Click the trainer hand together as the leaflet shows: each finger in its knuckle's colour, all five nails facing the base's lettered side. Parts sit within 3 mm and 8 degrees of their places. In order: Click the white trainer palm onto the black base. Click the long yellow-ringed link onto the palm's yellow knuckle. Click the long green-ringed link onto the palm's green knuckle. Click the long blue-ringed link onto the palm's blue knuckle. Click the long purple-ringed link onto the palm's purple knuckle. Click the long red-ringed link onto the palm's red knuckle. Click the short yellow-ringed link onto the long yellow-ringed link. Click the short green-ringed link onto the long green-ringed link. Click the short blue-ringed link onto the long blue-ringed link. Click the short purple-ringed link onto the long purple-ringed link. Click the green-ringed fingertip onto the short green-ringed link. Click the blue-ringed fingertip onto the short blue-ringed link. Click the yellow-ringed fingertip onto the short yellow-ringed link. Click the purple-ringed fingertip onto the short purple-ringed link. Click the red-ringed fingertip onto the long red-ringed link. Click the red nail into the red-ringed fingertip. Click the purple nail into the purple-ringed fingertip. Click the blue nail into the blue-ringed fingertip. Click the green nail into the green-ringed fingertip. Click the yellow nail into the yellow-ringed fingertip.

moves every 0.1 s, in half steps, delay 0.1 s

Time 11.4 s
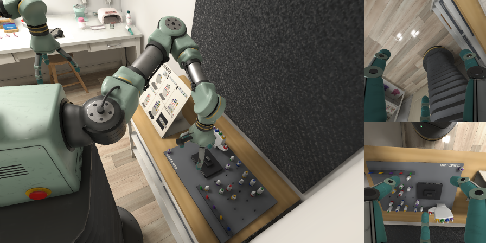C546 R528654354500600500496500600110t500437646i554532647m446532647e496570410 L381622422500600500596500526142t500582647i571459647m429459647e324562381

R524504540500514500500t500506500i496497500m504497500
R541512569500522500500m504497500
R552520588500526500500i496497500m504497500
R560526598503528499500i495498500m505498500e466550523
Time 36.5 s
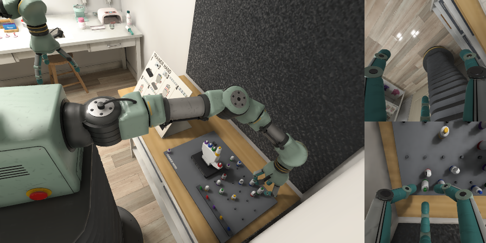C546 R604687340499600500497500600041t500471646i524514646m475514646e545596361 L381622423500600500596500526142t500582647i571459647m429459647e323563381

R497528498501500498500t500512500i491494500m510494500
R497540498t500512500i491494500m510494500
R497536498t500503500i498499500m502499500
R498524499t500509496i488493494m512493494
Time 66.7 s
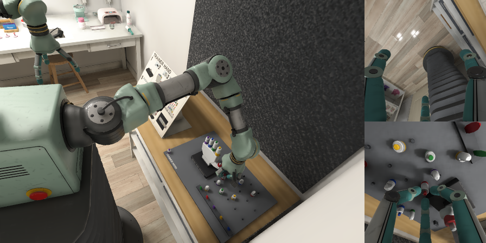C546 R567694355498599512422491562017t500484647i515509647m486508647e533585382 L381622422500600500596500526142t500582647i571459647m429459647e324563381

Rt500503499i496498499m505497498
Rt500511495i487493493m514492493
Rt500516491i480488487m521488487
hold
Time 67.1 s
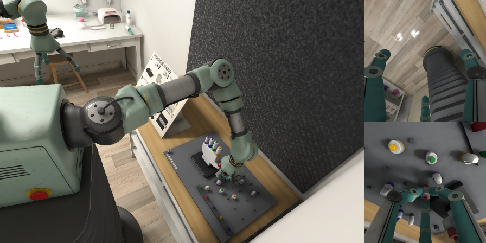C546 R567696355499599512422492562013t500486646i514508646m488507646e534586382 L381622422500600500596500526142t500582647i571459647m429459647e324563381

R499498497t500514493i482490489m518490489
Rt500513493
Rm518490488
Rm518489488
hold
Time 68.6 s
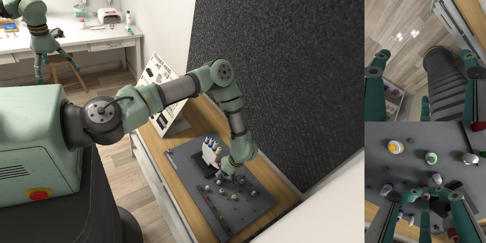C546 R567696355499599512422492562012t500487646i513507646m489507646e534586382 L381622422500600500596500526142t500582647i571459647m429459647e324563381

R497436498500502500500t500530478i463480466m536479465
R498398499498508499500m537479464
R497378501497514501500
R496366500494520501500
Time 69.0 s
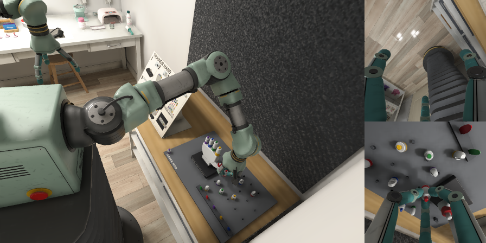C546 R567686355499599511423492564010t500488645i513508645m489507645e531583385 L381622422500600500596500526142t500582647i571459647m429459647e324563381

R493362500494524501500e445436541
R487362501493526500500
R480366506493526500500
R463394514493526500500
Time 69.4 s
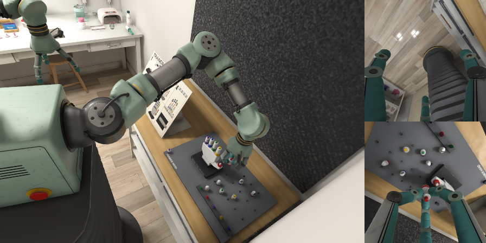C546 R565661356501600507434495575010t500488645i513508645m489507645e519570394 L381622422500600500596500526142t500582647i571459647m429459647e324563381

R449434520493524503500
R454506516493522503500
R471566508496520502500
R490596501496514502500
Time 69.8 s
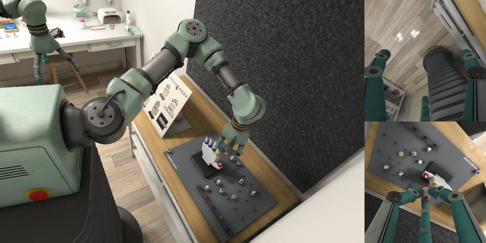C546 R558655359501600503443498582010t500488645i513508645m489507645e512567399 L381622422500600500596500526142t500582647i571459647m429459647e324563381

R498590496
R499556497
Rt500528480i463479465m537479464
hold
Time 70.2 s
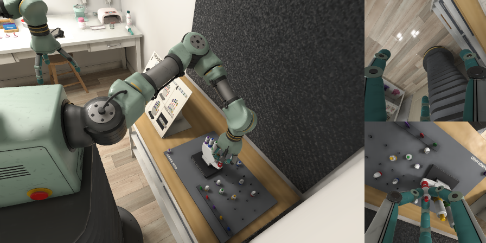C546 R558669359500600502447498585010t500488645i513508645m489507645e514577400 L382622422500600500596500526142t500582647i571459647m429459647e324563381

hold
R498496499
hold
hold
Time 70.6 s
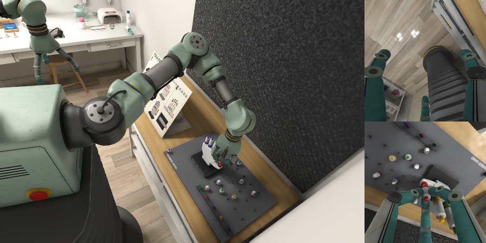C546 R557669359500600502447498585010t500488645i513508645m489507645e514577401 L381622422500600500596500526142t500582647i571459647m429459647e323563381

hold
R499498497
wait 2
R500498496503500499500
R502502494510500499500
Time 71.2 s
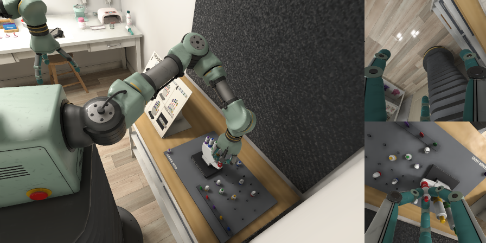C546 R558670359500600502447498585010t500488645i513508645m489507645e514577401 L381622422500600500596500526142t500582647i571459647m429459647e324563381

R503504492512500500500
R502504494
R501502498504500500500
hold
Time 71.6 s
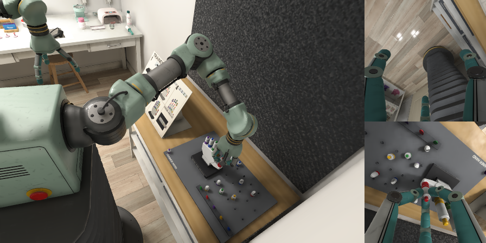C546 R558671358500600507447494585010t500488645i513508645m489507645e517577398 L381622422500600500596500526142t500582647i571459647m429459647e324563381

R499504502
R498506499
R499510497
R499512497
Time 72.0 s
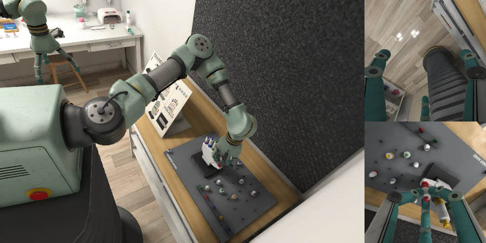C546 R558671359500600508447493585010t500488645i513508645m489507645e517577398 L381622422500600500596500526142t500582647i571459647m429459647e324563381

R499514497
R498514499
R498514499
R498518499t501528481i462480465m537479463
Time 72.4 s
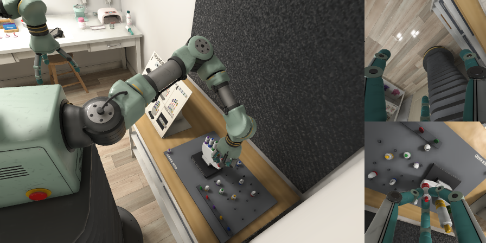C546 R558673359500600508447494585010t500488644i513508645m489507645e518578398 L381622422500600500596500526142t500582647i571459647m429459647e324563381

R500522500
R501500498t500529479i464479466m536478465
R500498500
hold
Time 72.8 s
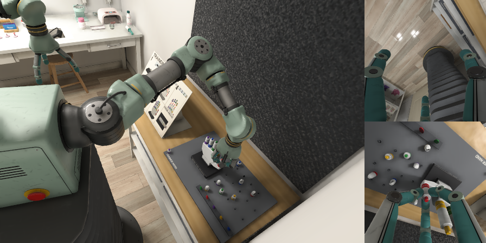C546 R558673359500600508447493585010t500488645i513507645m489507645e518579397 L381622422500600500596500526142t500582647i571459647m429459647e324563381

hold
hold
hold
Rt500527482i466481471m534480470
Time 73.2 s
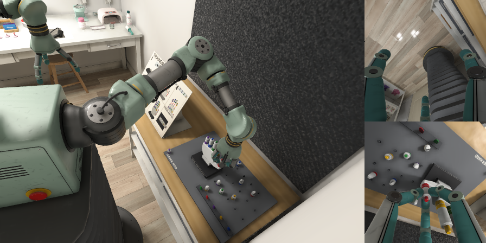C546 R558673359500600508447493585010t500488645i513507645m489507645e518578398 L381622422500600500596500526142t500582647i571459647m429459647e324563381

R499498502t500513493i482490489m517490489
Rt500499500i500500501m501500500
R499496502t500498500i501501500m499501500
Rt500498500i502501500m498501500
R498492499t500497499i502502499m497502499
R500472496500498500500t500490500i508505500m489506500
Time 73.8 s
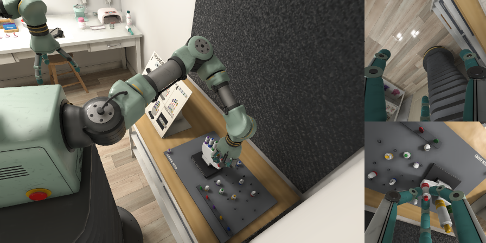C546 R559673359500600508447493585016t500485645i516508646m488508645e518578398 L381622422500600500596500526142t500582647i571459647m429459647e324563381

R503452488500494500500t500486501i511507500m488506501
R519454463498480499500t500489502i508505501
R536472433496466500500t500495501m495503501
R552504412496454500500
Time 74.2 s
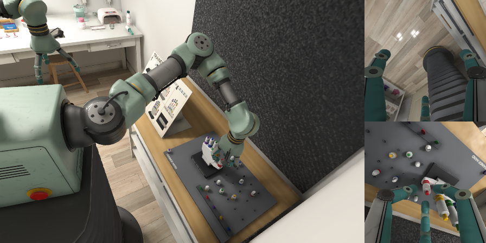C546 R559668358500600508444494583039t500472646i525514646m477513646e518575397 L381622422500600500596500526142t500582647i571459647m429459647e324563381

R556530405496450500500
R554552409495448497500
R549566417495448497500
R537582436495448497500
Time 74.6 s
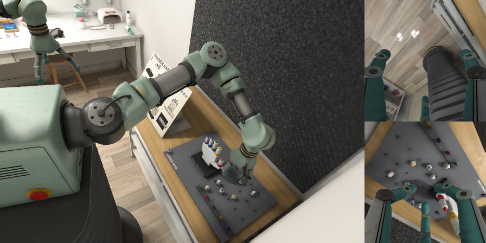C546 R569671343498600504424496565042t500471646i526515646m476514646e529578386 L381622422500600500596500526142t500582647i571459647m429459647e324563381

R526590452495452497500
R514586471496458495500
R508570484496466495500
R503544492
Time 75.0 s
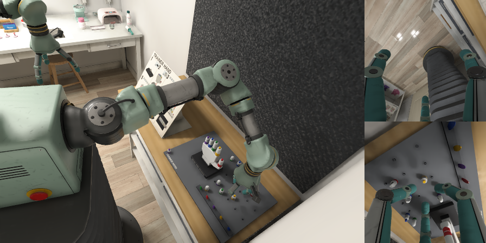C546 R574686334499600501408498540042t500471646i526515646m476514646e538585375 L381622422500600500596500526142t500582647i571459647m429459647e324563381

hold
hold
hold
hold
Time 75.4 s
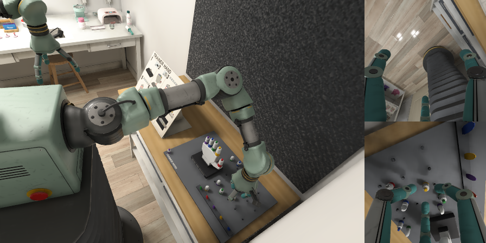C546 R575692333500600500405500532042t500471646i526515646m476514646e539587373 L381622422500600500596500526142t500582647i571459647m429459647e324563381

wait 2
R498512496500498500500t500508500i493496500m506496500
R498528496t500511500i490494500m509494500
R498540496t500512500i490494500m510494500
R498538496t500505500i493496500
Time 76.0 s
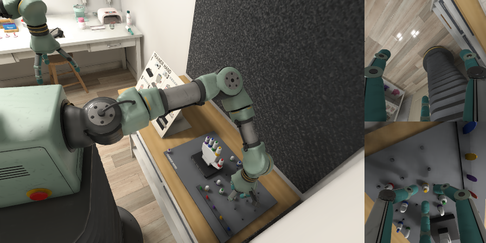C546 R574694333500600500405500531031t500477646i521512647m479512646e540588372 L381622422500600500596500526142t500582647i571459647m429459647e324563381

R498524496t500509497i489494495m511494495
Rt500503500i498499500m502499500
Rt500507497i491495496m508495496
Rt500518490i477487485m522487485
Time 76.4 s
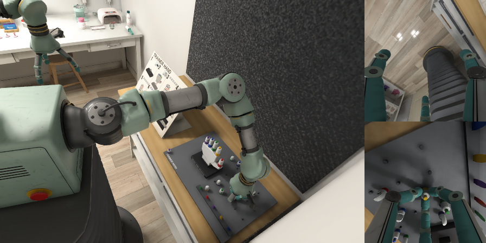C546 R574699333500600500405500531013t500485646i513508645m487507645e542590369 L381622422500600500596500526142t500582647i571459647m429459647e324563381

R498500499t500529480i465480469m535480469
Ri466480469m534481469
R499498497t500527481i468480470m532482471
Rt500526482i468480471m531482472
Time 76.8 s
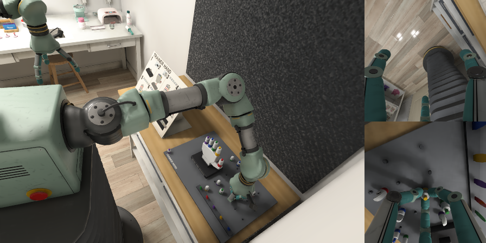C546 R574699333500600500405500531010t500487645i511507645m489506644e542590369 L381622422500600500596500526142t500582647i571459647m429459647e324563381

Rm532482472
Rt500527482i467480470m533481471
hold
Rt500527481i467479469m533481470
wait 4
R497498498
hold
hold
hold
R497468498500502500500t500528480i466478467m534481468
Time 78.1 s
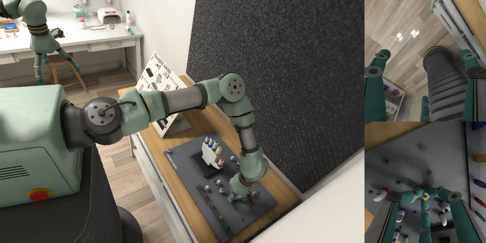C546 R574699333500600500405500531010t500487645i511507645m489506644e542590369 L381622422500600500596500526142t500582647i571459647m429459647e324563381

R493438503500506500500
R485404519500516500500
R473390538502528501500
R464382553502534501500
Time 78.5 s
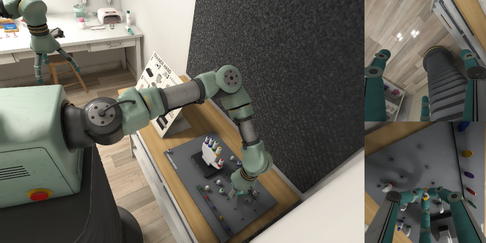C546 R573689334500600500407500536010t500487645i511507645m489506644e539587374 L381622422500600500596500526142t500582647i571459647m429459647e324563381

R460380558500538500500
R459380559500538500500
R459380559500538500500
R458382561502538501500
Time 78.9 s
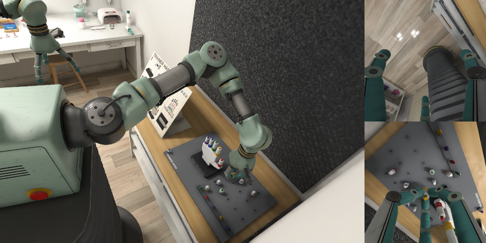C546 R567669344501600500417501555010t500487645i511507645m489506644e527577388 L381622422500600500596500526142t500582647i571459647m429459647e324563381

R458388566502538501500
R451406576502538501500
R446434584500536500500
R451476573499528502500
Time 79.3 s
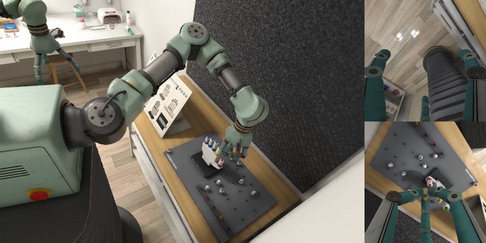C546 R559652356501600500431500573010t500487645i511507645m489506644e513568399 L381622422500600500596500526142t500582647i571459647m429459647e324563381

R461510553499520502500e447514537
R480522528e476516518
hold
R498504499
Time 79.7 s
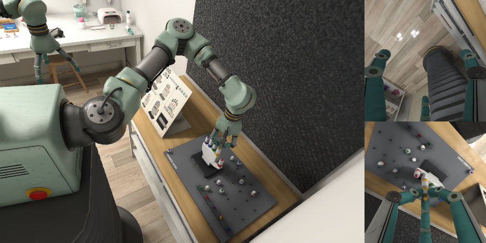C546 R553652366500600499440501580010t500487645i511507645m489506644e502569406 L381622423500600500596500526142t500582647i571459647m429459647e324563381

R498498496502500501500
R497496498
hold
R498498499i466478466m534481468
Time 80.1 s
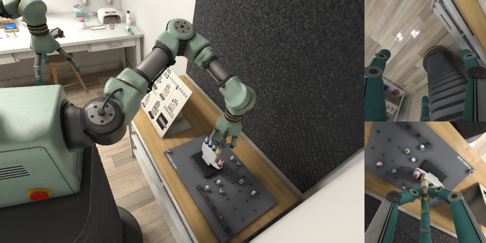C546 R553653366500600500440500580010t500487645i511507645m489506644e502569406 L381622422500600500596500526142t500582647i571459647m429459647e324563381

R501502498499500502500
R501506498
R503506499
R500508500
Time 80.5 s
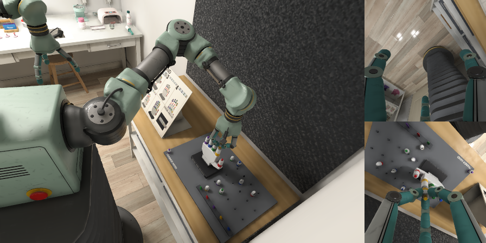C546 R554654366499600499440500580010t500487645i511507645m489506644e503570406 L381622422500600500596500526142t500582647i571459647m429459647e324563381

R500508500
R498510499
R498512499
R498516499
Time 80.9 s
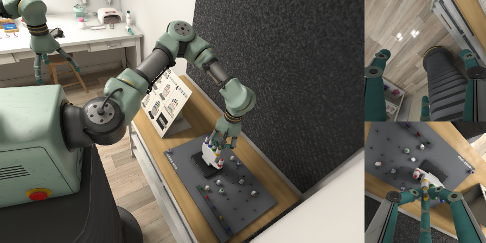C546 R554655366499600499440500580010t500487644i511507645m490506644e503571406 L381622422500600500596500526142t500582647i571459647m429459647e324563381

R498516499
R498514499
R498520499
R498524499
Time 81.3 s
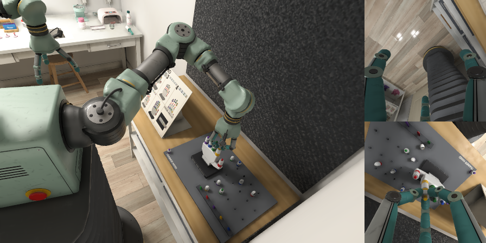C546 R554657366499600499440500580010t500487644i511507644m490506644e503572406 L381622422500600500596500526142t500582647i571459647m429459647e324563381

R501498498500500500500t500529480i465480468m534480469
R500498500
hold
R498500499
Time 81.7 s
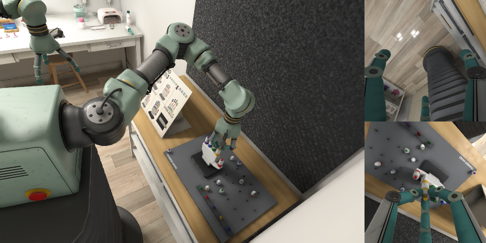C546 R554656366499600499440501580010t500487644i511507644m490506644e503573407 L381622422500600500596500526142t500582647i571459647m429459647e324563381

hold
hold
R498498499502500501500t500524485i470482475m529483476
Rt500510495i487492493m512493493
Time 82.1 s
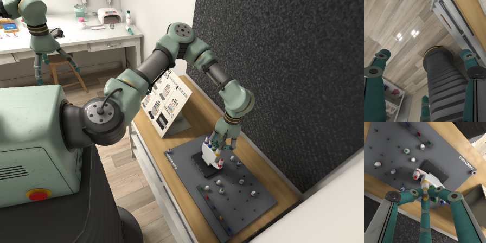C546 R554656366499600499440501580010t500487644i511507644m490506644e503573407 L381622422500600500596500526142t500582647i571459647m429459647e324563381

Rt500499500i500500501m500500501
R498496499t500498500i501501500m499501500
Rt500498500i502502500m498502500
R498492499t500497499i503502499m497502499
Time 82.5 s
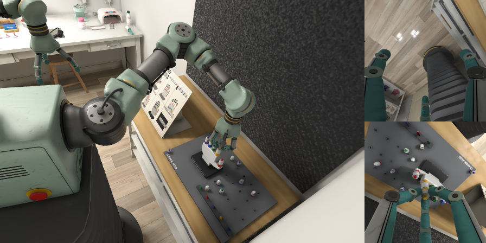C546 R554656366499600499440500580014t500484645i514508646m488507645e503572406 L381622422500600500596500526142t500582647i571459647m429459647e324563381

R499470497t500489500i510506500m489507500
R498446492t500486501i510506501m489506502
R504438467500506500500t500491502m490505502
R512454441500510500500
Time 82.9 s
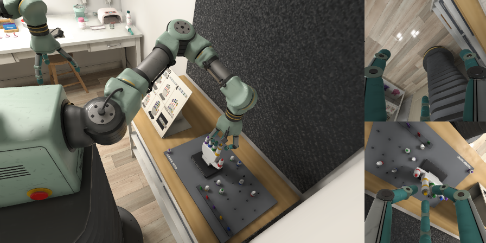C546 R554651366499600499440500580036t500472645i522513646m479512645e503570406 L381622422500600500596500526142t500582647i571459647m429459647e324563381

R520504425500516500500i502501501
R522556426500516500500
R519596434502516501500
R516610441501516498500
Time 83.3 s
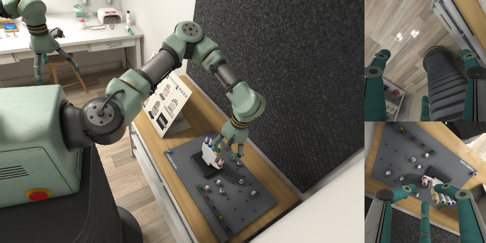C546 R557653355499600500447500585041t500471646i525515647m475514646e510569401 L381622422500600500596500526142t500582647i571459647m429459647e324563381

R512614444501516498500m499501501
R510612447501518498500
R510612447501518498500e561564454
R512610448501516498500e555554452
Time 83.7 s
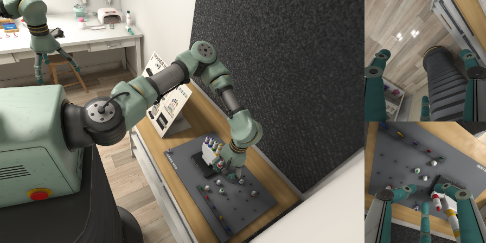C546 R560673346499600500455499589042t500471646i525515647m474515647e521581396 L381622422500600500596500526142t500582647i571459647m429459647e324563381

R509596456501514498500
R507578467501512498500
R503544481
hold
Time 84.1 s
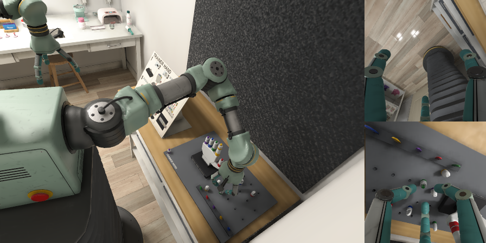C546 R562689339499600501463499593042t500471646i525515647m474515647e530590387 L381622422500600500596500526142t500582647i571459647m429459647e324564381

hold
hold
hold
R499498497
hold
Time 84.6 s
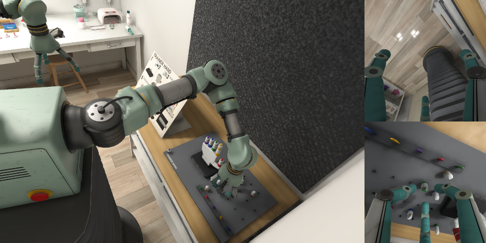C546 R562691339500600501463499593042t500471646i525515647m474515647e531591385 L381622422500600500596500526142t500582647i571459647m429459647e324563381

hold
R499498497
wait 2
R499514497498500499500t500508500i493495500m508495500
R499528497t500512500i489494500m511494500
R499538497t500512500i489494500m512493500
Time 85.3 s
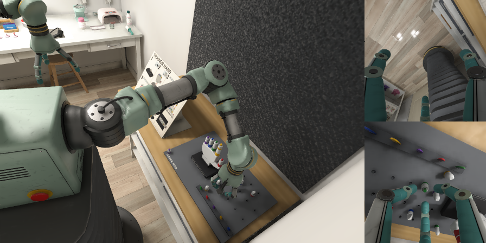C546 R562692338500600501463499593035t500475647i522513647m477513647e532591385 L381622422500600500596500526142t500582647i571459647m429459647e324563381

R499536497t500504499i495497498m506497498
R498524496t500514493i481489489m519489489
Rt500504498i495497497m506497497
Rt500515493i481489489m519489489
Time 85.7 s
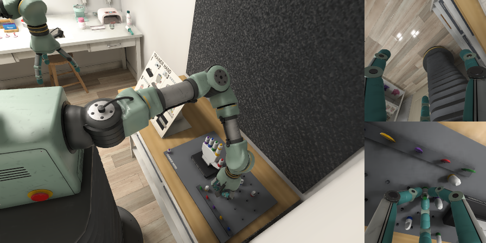C546 R562698338500600500463500593012t500485645i512507644m488507645e533594383 L381622422500600500596500526142t500582647i571459647m429459647e324563381

Rt500525485i469482476m531482475
R499500497t500531479i464479466m537479465
Ri465480467
Rm536479466
hold
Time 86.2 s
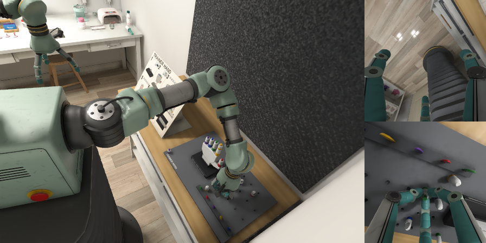C546 R562698338500600500463500593010t500487645i511507644m489507645e533594383 L381622422500600500596500526142t500582647i571459647m429459647e324563381

hold
R498472499500502500500
R498442499500506500500
R498404499500516500500
R497382501500526500500
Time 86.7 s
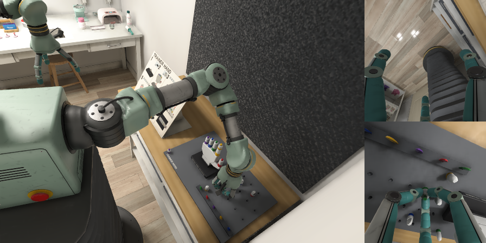C546 R562693338500600500465500594010t500487645i511507644m489507645e532593384 L381622422500600500596500526142t500582647i571459647m429459647e324564381

R495368508500534500500
R491366518500538500500
R486370534502538501500
R482376546502538501500
